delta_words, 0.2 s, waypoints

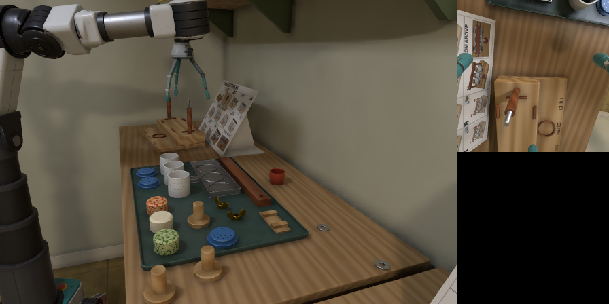R -175 187 1243, 0 100 0, -100 0 3, 175, tips 0 -96 200, 83 48 200, -83 48 200. Base. Camera 426, 0 32 95, 100 -1 0

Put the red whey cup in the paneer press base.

R right 3 up 1 near 2 tipaway 0 B500500500
